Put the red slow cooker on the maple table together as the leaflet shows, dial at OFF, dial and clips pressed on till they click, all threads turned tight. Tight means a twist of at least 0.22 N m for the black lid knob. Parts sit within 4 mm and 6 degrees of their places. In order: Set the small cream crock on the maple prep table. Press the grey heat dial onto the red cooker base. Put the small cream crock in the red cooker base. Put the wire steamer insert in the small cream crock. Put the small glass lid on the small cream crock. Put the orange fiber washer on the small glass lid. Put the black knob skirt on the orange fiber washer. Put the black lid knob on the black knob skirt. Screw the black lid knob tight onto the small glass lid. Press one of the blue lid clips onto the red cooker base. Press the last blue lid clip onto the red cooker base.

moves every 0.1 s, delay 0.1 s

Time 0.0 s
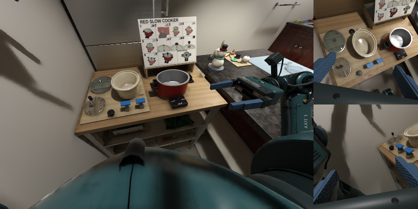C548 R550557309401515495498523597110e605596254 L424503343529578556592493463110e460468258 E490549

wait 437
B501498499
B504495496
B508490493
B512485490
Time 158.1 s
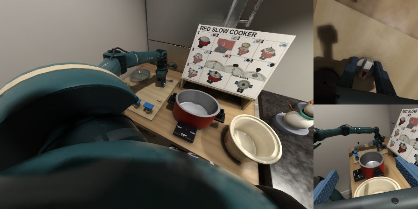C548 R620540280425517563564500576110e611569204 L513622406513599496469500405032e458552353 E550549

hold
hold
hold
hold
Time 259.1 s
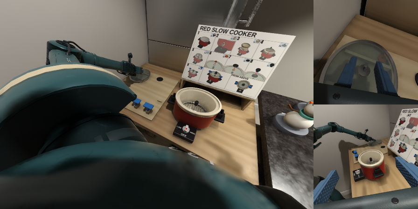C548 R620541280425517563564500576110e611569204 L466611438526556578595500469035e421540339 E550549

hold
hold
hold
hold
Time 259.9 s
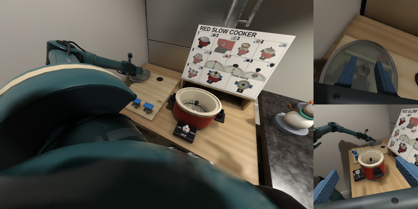C548 R620541280425517563564500576110e611569204 L466611438526556578595500469035e421540339 E550549

hold
hold
hold
hold
hold
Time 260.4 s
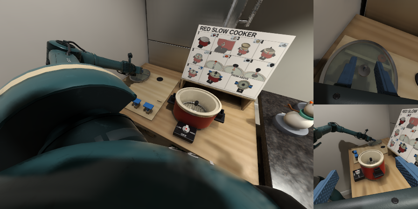C548 R620541280425517563564500576110e611569204 L466611438526556578595500469035e421540339 E550549

hold
hold
hold
hold
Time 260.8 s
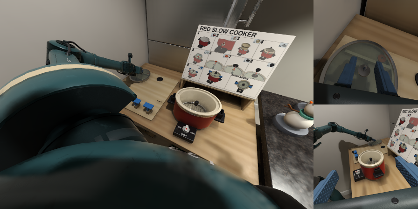C548 R620541280425517563564500576110e611569204 L466611438526556578595500469035e421540339 E550549

hold
hold
L500500500500500500465
hold
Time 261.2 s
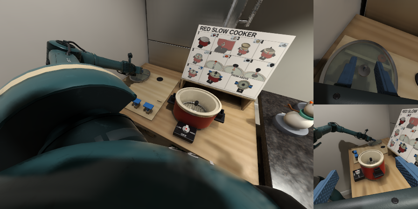C548 R620541280425517563564500576110e611569204 L466611438526556578595500469030e421540339 E550549

hold
hold
hold
hold
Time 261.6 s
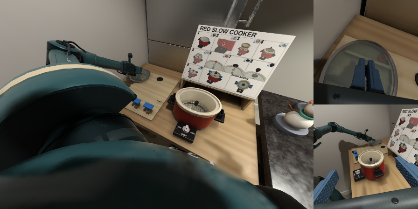C548 R620541280425517563564500576110e611569204 L466611438526556578595500469005e421540339 E550549

hold
hold
hold
hold
hold
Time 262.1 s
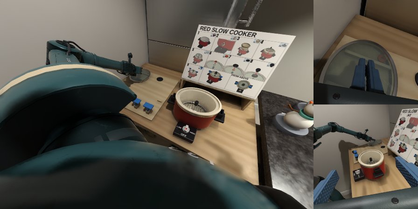C548 R620541280425517563564500576110e611569204 L466611438526556578595500469005e421540339 E550549

hold
hold
hold
hold
